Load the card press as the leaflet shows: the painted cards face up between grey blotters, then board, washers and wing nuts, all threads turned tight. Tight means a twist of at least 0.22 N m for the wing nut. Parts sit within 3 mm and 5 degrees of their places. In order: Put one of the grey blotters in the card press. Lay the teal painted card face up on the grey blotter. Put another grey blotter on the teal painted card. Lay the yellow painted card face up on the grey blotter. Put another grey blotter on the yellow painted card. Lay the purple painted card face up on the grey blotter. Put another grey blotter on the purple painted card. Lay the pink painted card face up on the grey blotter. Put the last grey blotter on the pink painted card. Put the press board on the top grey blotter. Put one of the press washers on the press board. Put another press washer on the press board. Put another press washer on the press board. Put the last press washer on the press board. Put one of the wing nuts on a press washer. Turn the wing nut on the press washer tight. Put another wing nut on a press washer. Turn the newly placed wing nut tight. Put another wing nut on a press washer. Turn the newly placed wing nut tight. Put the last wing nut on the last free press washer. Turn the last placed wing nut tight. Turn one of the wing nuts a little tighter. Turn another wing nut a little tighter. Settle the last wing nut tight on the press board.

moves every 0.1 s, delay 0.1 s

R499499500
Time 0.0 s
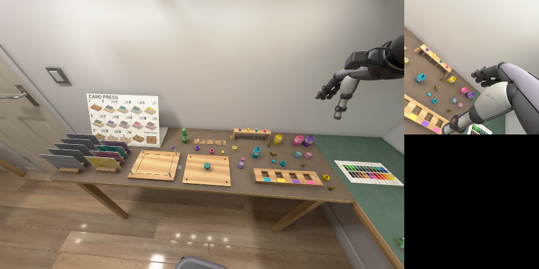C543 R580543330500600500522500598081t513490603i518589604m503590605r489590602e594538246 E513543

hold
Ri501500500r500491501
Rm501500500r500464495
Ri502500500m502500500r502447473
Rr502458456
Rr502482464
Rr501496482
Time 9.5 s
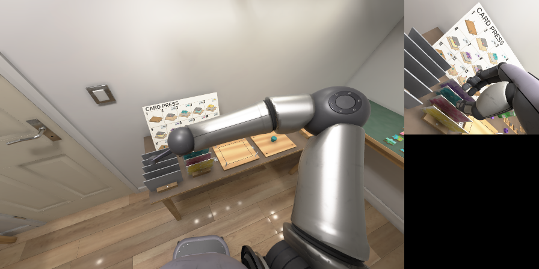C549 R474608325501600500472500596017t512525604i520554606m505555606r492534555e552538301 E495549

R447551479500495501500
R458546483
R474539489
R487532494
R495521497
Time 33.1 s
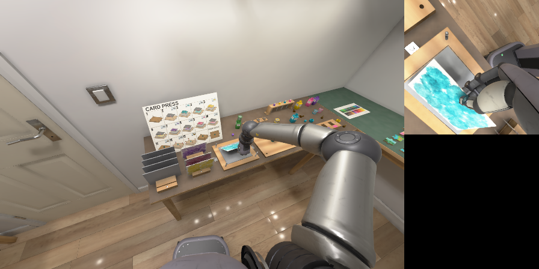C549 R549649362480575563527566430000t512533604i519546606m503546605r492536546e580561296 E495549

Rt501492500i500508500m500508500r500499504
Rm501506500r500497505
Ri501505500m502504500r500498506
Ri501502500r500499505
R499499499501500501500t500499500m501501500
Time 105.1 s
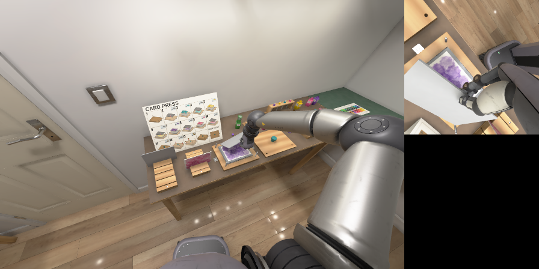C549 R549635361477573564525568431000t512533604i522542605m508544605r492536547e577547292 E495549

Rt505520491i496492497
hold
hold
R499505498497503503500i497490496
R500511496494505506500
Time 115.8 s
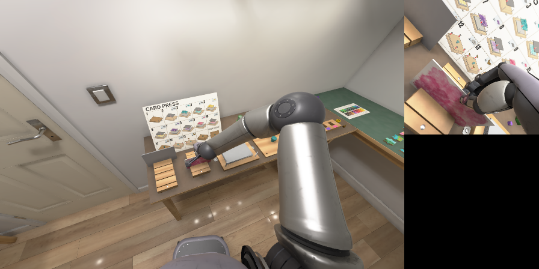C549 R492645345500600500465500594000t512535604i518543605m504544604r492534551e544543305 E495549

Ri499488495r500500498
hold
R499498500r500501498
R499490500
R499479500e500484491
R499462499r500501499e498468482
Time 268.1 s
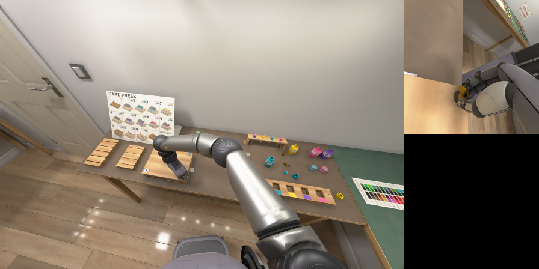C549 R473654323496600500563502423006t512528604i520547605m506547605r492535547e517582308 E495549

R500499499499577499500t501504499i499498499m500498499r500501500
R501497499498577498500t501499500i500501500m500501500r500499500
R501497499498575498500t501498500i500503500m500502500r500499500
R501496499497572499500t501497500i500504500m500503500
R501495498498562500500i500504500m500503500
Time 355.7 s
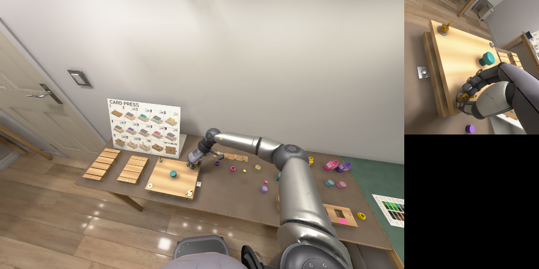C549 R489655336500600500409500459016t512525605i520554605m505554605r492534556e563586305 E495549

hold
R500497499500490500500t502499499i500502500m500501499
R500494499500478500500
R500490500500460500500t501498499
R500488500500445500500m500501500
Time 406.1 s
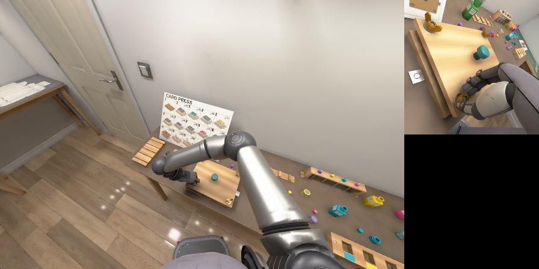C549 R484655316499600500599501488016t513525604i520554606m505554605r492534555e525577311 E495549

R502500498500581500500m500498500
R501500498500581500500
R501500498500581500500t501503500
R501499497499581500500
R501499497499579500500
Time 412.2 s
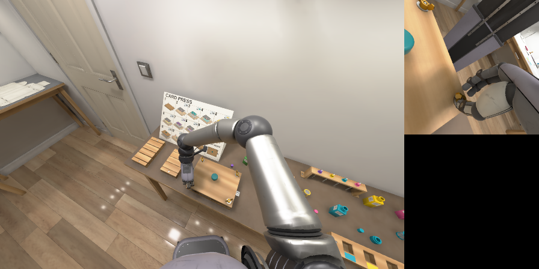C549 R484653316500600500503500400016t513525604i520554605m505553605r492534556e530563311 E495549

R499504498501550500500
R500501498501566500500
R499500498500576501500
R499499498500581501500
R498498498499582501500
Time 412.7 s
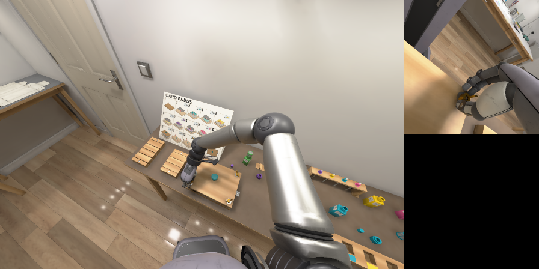C549 R484655315500600501435501424017t512525604i520554605m505554606r492534556e542561310 E495549

R497499499499583501500m500499499
R497499499500583501500t501507499i500496499m500495498r500500499
R497500500500583501500t502514496i499493498m500493497r500500497e498486496
R498500500501583500500t503519494i499492497m499492497
R499500501501583499500t503516495i499495498e479507505
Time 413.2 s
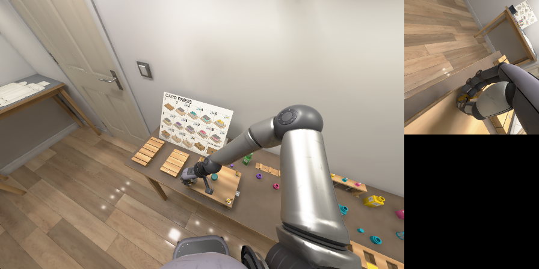C549 R482654315499600499403499524010t512527604i519549604m506550604r492534554e551552307 E495549

R499500502501583499500t502513496i500498500r500500498
R498500502500583499500t501510497i500500501m500495499r500500498
R499500503500582499500t501508497m500496499r500500498
R499500503501580499500t500505498i500501500m500497499r500500498e459534508
R500500502501576499500t500503499i500503500m500499499r500500498
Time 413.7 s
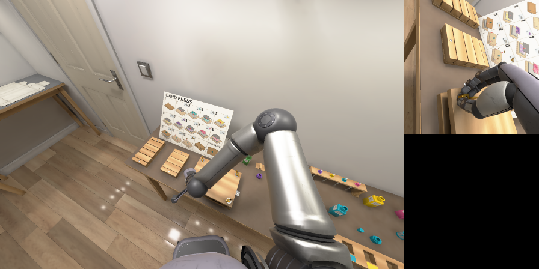C549 R482654316499600499478500598007t513529604i519546604m505551605r492534551e541557310 E495549

R500500502501572499500t500502500i500503501m501500500r500501498
R501500501500566499500i501503501r500501499
R501500501500562499500t502505499m500499500r500501500
R501500500500560500500t503505499
R502500500500559500500t503504499m499499500
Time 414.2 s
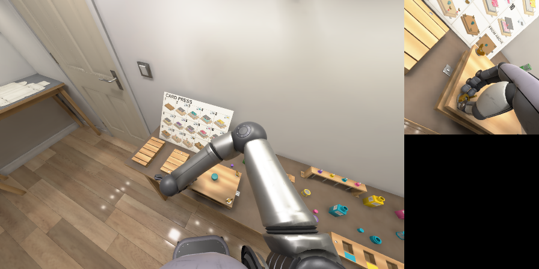C549 R483655317500600500565500576012t510526604i520550605m506552605r492535549e529569311 E495549

R502500500500558500500t503503499i500501500r500500501
R502500500500557500500t504503499e489512498
R502500499500552500500t504504499r500500501
R501500499500545500500t505507498i500499500m500498499
R501500499500531500500t505510498i499497500m499497499r500500499
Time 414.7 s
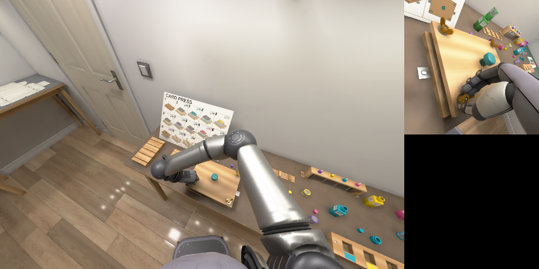C549 R484655317500600500599500511014t510525604i520551605m506552605r492535550e525576311 E495549

Rt506510498m499496499r500501498
hold
Rt506507498r500501498
Rt505505499i500501500m500497499
Rt505504499i501502500m500498499r500499500
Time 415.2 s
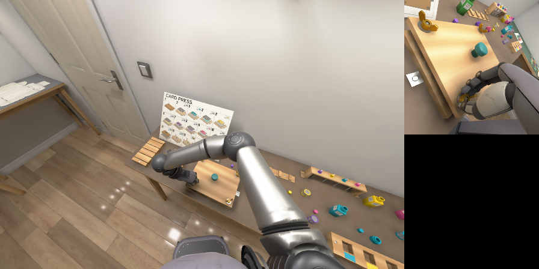C549 R484655317500600500600500490011t511527604i519548605m505552605r492536548e525578310 E495549

R500500499500503500500t504502500i501503501r500499502
R501500499500516500500m500499500r500499503
R501500499500532500500i500501500
R502500499500545500500r500499502
R502500498500552500500t504502500
R502500498500555500500i500501500r500500502
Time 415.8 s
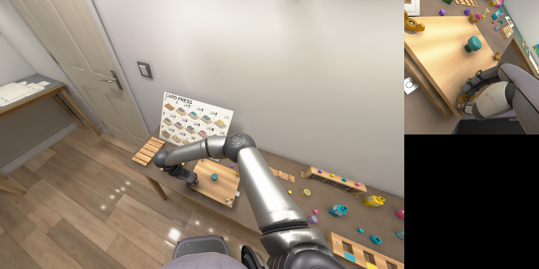C549 R484655317500600500594500466014t510525604i520551605m506553606r492535551e526580310 E495549

R502500498500556500500
R501500498500556500500t504504499i500499500m499498499r500500501
R501500497500554500500i500499500
R500500498500549500500
R500500498500543500500t506506499i500499500m499497499
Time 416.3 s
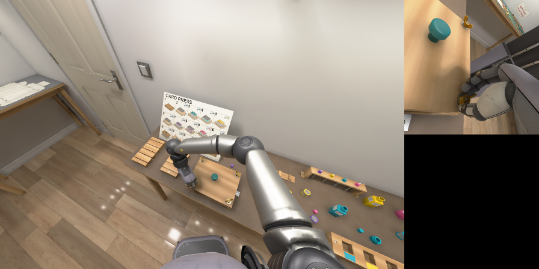C549 R485655316500600501548501412015t507525604i520551605m506553605r492534552e534583311 E495549

R499500498500538500500t506507499m499496499r500500499
R499500498500534500500t506508499i500498500r500500498
R499500498500531500500
R499500498500530500500t507506499r500501498e526505496
R499500498500530500500i500501500m499496499
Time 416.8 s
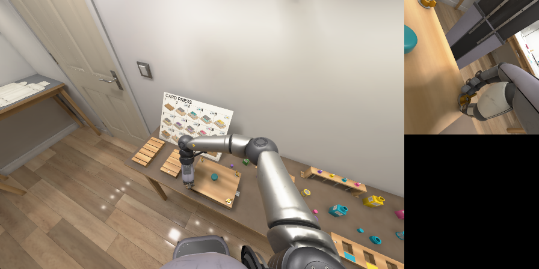C549 R485655316500600501499501400013t505526604i520549605m506553606r492534551e543584310 E495549

R499500498500530501500t508504500m499497499
R499500498500530501500t508504500i500502500r500499501
R498500498500528501500t508503500r500499502
R498500499500521500500r500499503
hold
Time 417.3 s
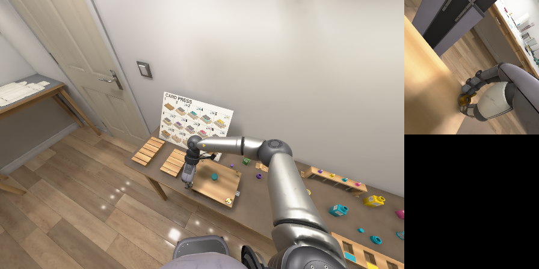C549 R485655315500600500461500408015t504525604i520550605m507554606r492534551e553585309 E495549

Rt509505500
Rt509506500i500499500m498496499r500500499
R499500500t509507500
Rr500501498
R499500500500500500500t509506500m499496499
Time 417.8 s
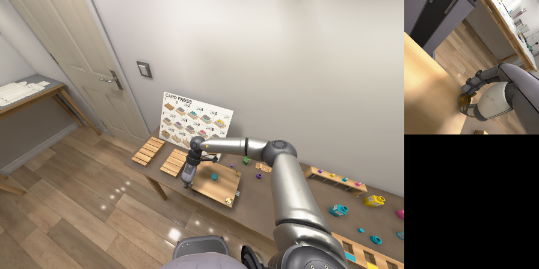C549 R485654315500600500452500412014t504525604i520550605m507554606r492534552e555585308 E495549

R498500500500495500500t509504500i500501500m499497499r500500501
R498500500500489500500t509500500i500504500m499500499r500499503
R498500500501478500500t508498500i500506500m499501499r500499504
R498498500501467500500t509498500m499501499
R498493501500455500500t509498501m499502500r500500502
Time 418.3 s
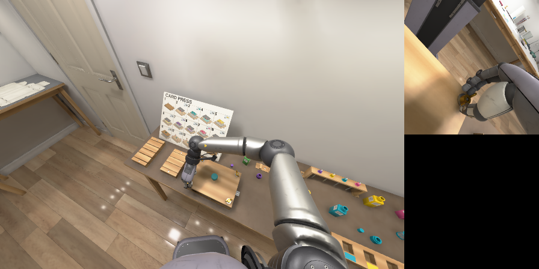C549 R484655315500600500461500408017t506524604i520553605m506554605r492534554e553585309 E495549

R499486501500445500500t508499501
R500479503500437499500t506500500m499501500
R502476505500432499500
R504479510500429499500t499500500m500499500
R505484513500426499500t497500500m500499500e464472501
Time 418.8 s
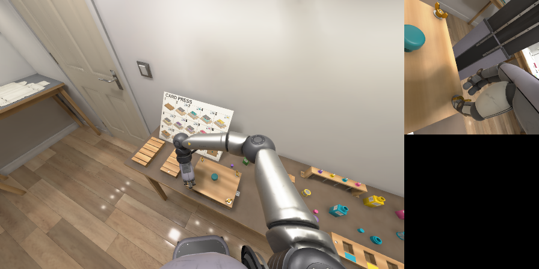C549 R485650316499600501531501405021t516523604i520556605m505556605r492534555e538581311 E495549

R507490517500424499500
R508493518500423499500e479461498
R509496519500422499500
R509498519500422499500
R509500518500422499500
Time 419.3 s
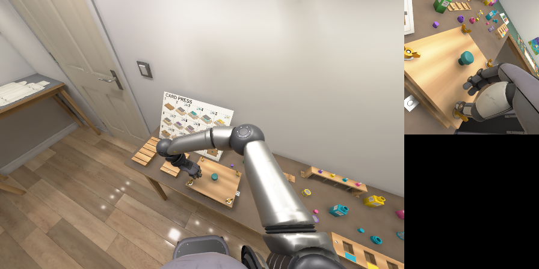C549 R487646322499600501597501476020t513523604i520556605m505555605r492534555e528570311 E495549

R509501519500422499500
R508501518500422499500
R508502518500422499500
R508502517500422499500
R508503517500422499500
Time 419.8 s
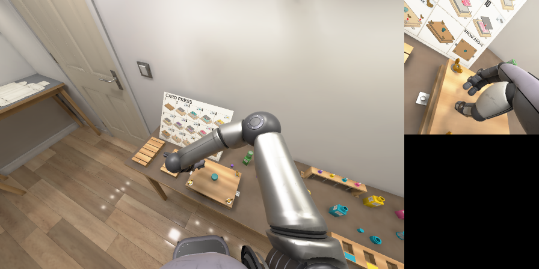C549 R491646330499600501570500572020t513523604i520556605m505555605r492534555e535559310 E495549

R508503517500422499500e553483489
R508504517500422499500e552487487
R508504517500422500500e546489486
R508504517500422500500e531489488
R508503517501425500500
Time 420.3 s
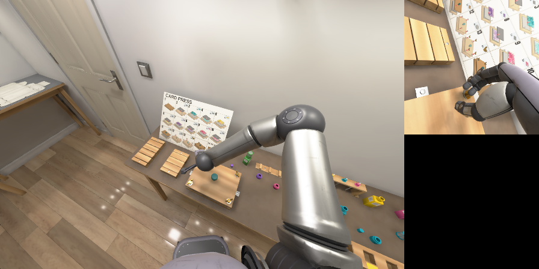C549 R494648338500600500473500596020t513523604i520556605m505555605r492534555e553551306 E495549

R508503517501429500500
R507502514500438500500
R506501511500447500500
R504501507499460500500
R503500505499472500500
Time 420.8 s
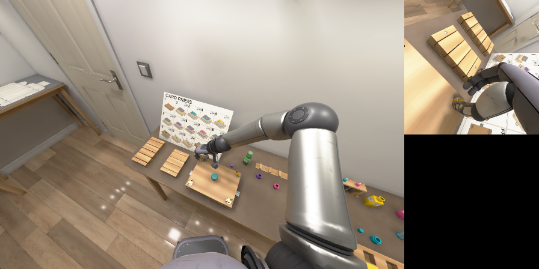C549 R497650344500600501407500538020t513523604i520556605m505555605r492534555e555549305 E495549

R501500502499484500500
R500499501500492500500
hold
hold
hold
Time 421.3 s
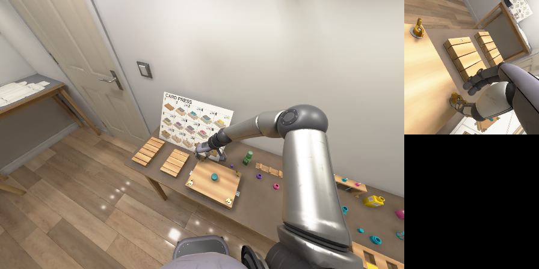C549 R498650346500600500401500513020t513523604i520556605m505555605r492534555e553552306 E495549

hold
hold
hold
R498499498
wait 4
R499508500500501500500t500501500
R499514500500505499500t500508498i500497500m500496499r500500499
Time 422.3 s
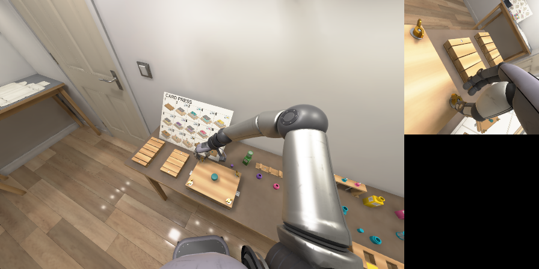C549 R497650346500600500401500513020t513523604i520556605m505555605r492534555e553552306 E495549

R499515500499516499500t500502500i500501500m500499500r499500500
R498510500500530500500t500508498i500496499m500496499r500500499
R497505500500549500500t500498501i500499500m500500501r500500501
R497502500500565500500t500503500i500498500m500498500r501500500
R498500500500575500500t500503499i500499500m500499499r500500498e508509500
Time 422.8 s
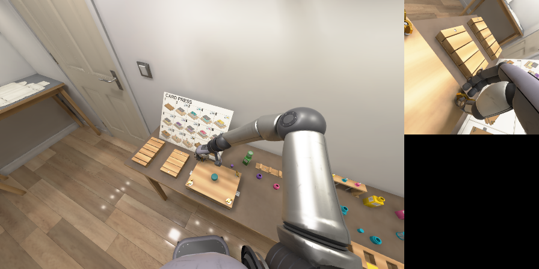C549 R497654346500600500408500538013t513528604i520553604m505552605r492534555e554554307 E495549

R499500500500580499500t500498500i500499500m500499500r500500501
R499501500500582499500t501503499m500499500r500500501e484521509
R499501500500583499500t503509498i500498500m500496499r500500499
R499501500501583499500t503511497
R499500500501583499500t503511497i499497499m500496498r500500497
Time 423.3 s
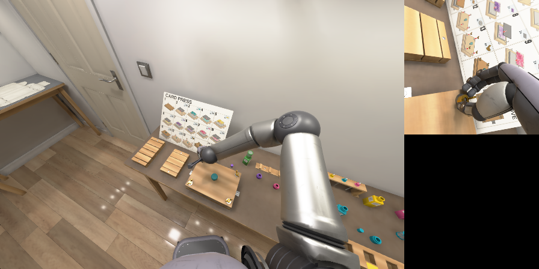C549 R496654347500600499486501599013t511526604i520552605m505551605r492534555e552558308 E495549

R499500501501582499500t503511497i499497499m500495498
R500500501501583499500t503512497r500500498e456533506
R500500501501583499500t503511497r500500498
R501500501500583499500t503509497r500500498
R501500500500580500500t503507498i500501500m499496498r500500498
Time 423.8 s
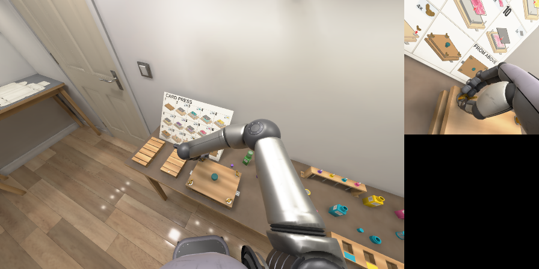C549 R497655348500600500582500558008t511529603i519548604m506551605r492534551e536568312 E495549

R501500500500577500500t503505499m499497499r500500498
R501500499500572500500t503504499i501502501r500501498
R501500499500566500500
R501500498500557500500t504503500
R501500498500548500500i500501500m500496499r500501499
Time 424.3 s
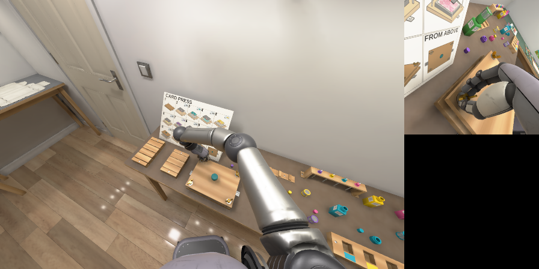C549 R498655348500600500592500461010t510529603i520550605m505552605r492535548e525581310 E495549

R500500497500540499500t505502500r500501500
R500500498500535499500t505502500i500502500m500497499r500500501
R499500498500533500500t505501500r500499502
R499500498501531500500r500499502
R499501498501531500500m499497499r500500502
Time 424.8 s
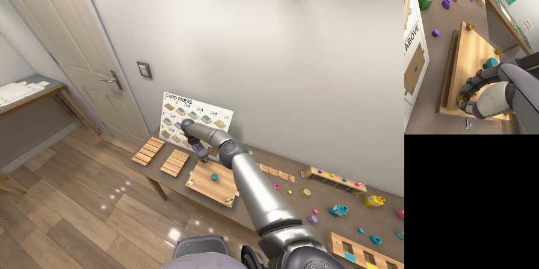C549 R498655347500600500557499418013t509527604i520552605m506553606r492535549e521586309 E495549

R499500498501530500500t504503499i500499500r500500502
R499500498500530500500t504504499r500500501
R499500498500529500500t505505499m499496499
R498500498500521500500t506507499i500498500m498495498r500500499
Rr500501498
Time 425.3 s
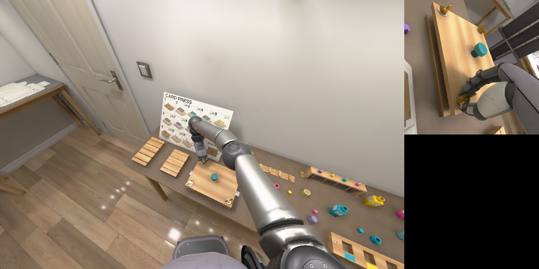C549 R499655347500600500520500402013t507527604i520551605m507553606r492535551e524588309 E495549

Ri500499500
Rt507506499m499496499
Rt507504500i500501500
Rt507503500m499497499r500499501
R497500499500502500500t507502500i500502500r500499502
R497500499500507500500m499498499
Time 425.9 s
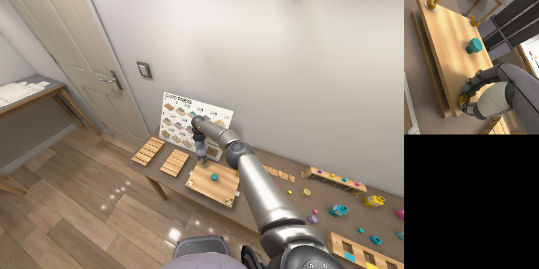C549 R499655347501600500509500400013t506527604i520551605m506553606r492535550e526588309 E495549

R498500498501513500500r500499502
R498500498501519501500t507504500m499497499
R498500498501522501500t507506499i500498500m498496499
R498500498500523500500t507507499m498495499r500501499
R497500498500524500500r500501498
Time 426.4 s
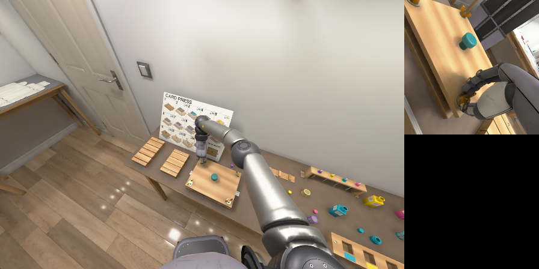C549 R499655346500600500490500401013t505527604i520551605m507554606r492534552e531588310 E495549

R497500498500524500500
R497500498501523501500t508504500i500501500m499496499
R497500499501517501500m499497499
Rt510503501r500500501
Rr500500502
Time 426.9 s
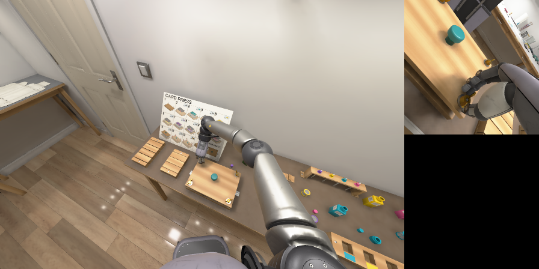C549 R499655346500600499463499407013t502526603i520551605m507553606r492535550e540587310 E495549

Rt511502501m498498499
Rr500499502
hold
R496501500501500500500t510502500i500501500
R496501500501495500500m498498499r500500501
R496500500501489500500t509500501i500503501m498500500r500500502
R496500500501479501500t509499501i500504501m499501500r500500502
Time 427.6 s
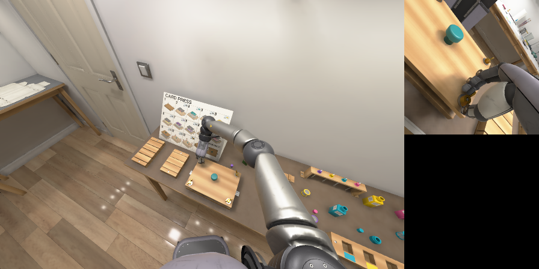C549 R499655346501600499462500408016t503524604i520552605m507554606r492534553e540587310 E495549

R496499501500469500500t508499501m499502500
R496499501500457500500t509499501
R496497501500449500500t509500500m498502500
R497489500500447500500
R497480499500450500500t505501499m498500499
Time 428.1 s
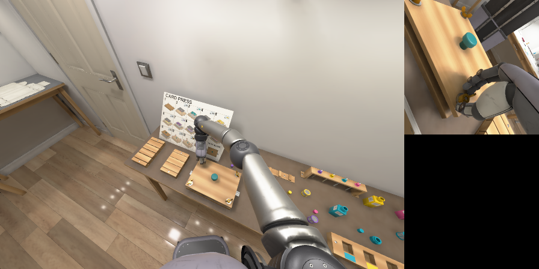C549 R499655346500600500502500400021t512522605i520556606m506556606r492534555e529588309 E495549

R494474489500461500500t501500500
R489474476500472500500t497500500
R480483456500483500500m501500500
R473494441500489500500t497500500
R470503433500493500500
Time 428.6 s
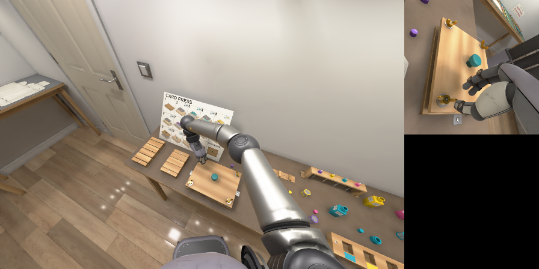C549 R495647341500600500551500414020t514523604i520556606m505556605r492534555e530580311 E495549

R470508435500495500500
R476509446
R482508460499498500500
R489505476
R495502487499499500500
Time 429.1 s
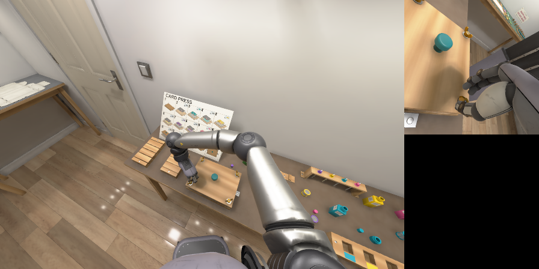C549 R485649319500600501557500418020t513523604i520556606m506556605r492534555e532579311 E495549

hold
hold
hold
hold
R499507500t500502499i500498499
R499514500501502500500t500507498i500495498m500497499r500500499
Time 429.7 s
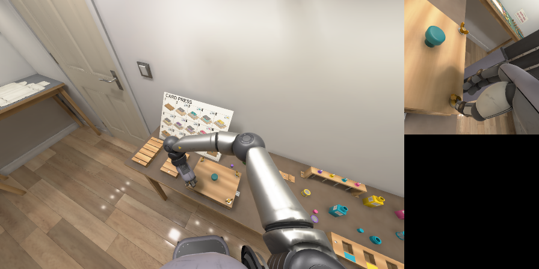C549 R484650316500600500558499418020t513523604i520556606m506556605r492534555e532580311 E495549

R499515499501513500500t500502500i500498500m499500500r500500501
R500511499501526501500t501506499i500497500m500497500r500500499
R501506499500539501500t500498501i500502501m500501501r500500501
R501503498500545501500t501508498i499496499m500495499r500500499
R501501498500547500500r500500498
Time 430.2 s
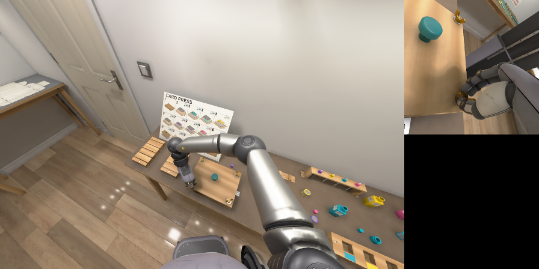C549 R484654316500600500540500408012t513528603i520552605m505554605r492534555e535583311 E495549

R501500498500545500500
R500500497499540500500i500498499m500497499r500500498
R500500497499535500500t502508498i500498500m500496499r500500498
R499500497500531500500t504508498i500498500r500500498
R499500497500529500500i500499500r500500498
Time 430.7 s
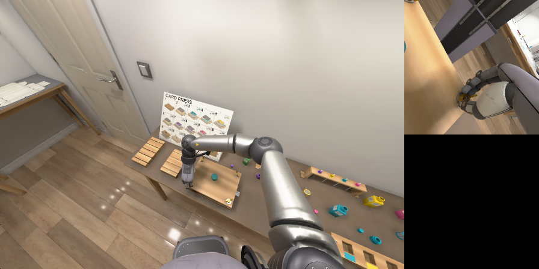C549 R484655316500600500483500401009t510529603i519548604m506553605r492534552e547584310 E495549

R499500498500527500500t506507499i500501500r500500498
R499500498500527500500t506505499m499497499r500500498
R499500498500526500500t506504499i500502500r500501498
R499500498500525500500t506503499m499498499e521500494
R499500498500518500500t505502500i501502501r500501500
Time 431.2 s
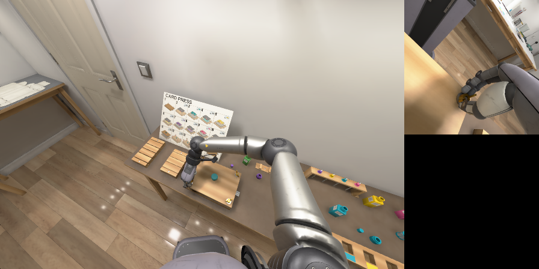C549 R484655315500600500448500414011t509528604i519549604m506553605r492534549e555583308 E495549

R499500499500511500500t506504499r500500501
Rt505507499i500499500m499496499
Rr500501500
Rr500501499
Rt505506499
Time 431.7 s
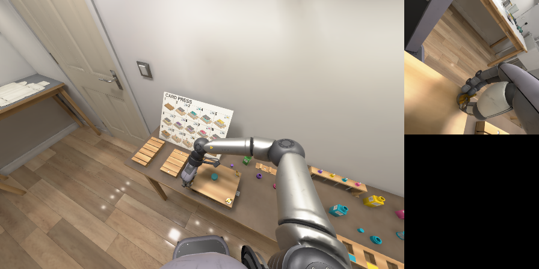C549 R484654315500600500436500424011t507527604i519549604m506554605r492535549e559583307 E495549

R498500499500502500500t505504499i500501500m499497499
R498500499500508500500t505503499r500499501
R498500499500515500500t505503500r500499502
R498500499500521500500
R498500500500524500500t506507499i500499500m499496499
R498500500500526500500
